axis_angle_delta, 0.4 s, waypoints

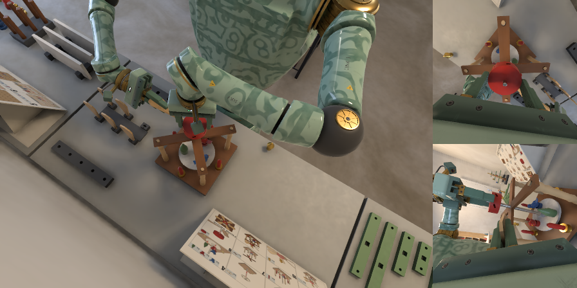R 389 -78 222, 0 98 -18, 49 -16 -86, 4. L 399 43 258, 0 1 -100, 49 -87 -1, 67. Base. Camera 642 237 832, -36 -18 -92, -54 84 5

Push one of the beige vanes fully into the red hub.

right position: 1.1 1.3 3.0; rotation: 0.91 -0.07 0.40 3.3; gripper: 0.0
left position: 0.0 0.0 -0.1; rotation: 0.86 -0.04 0.51 0.1; gripper: 5.7
base: 0.0 0.0 0.0
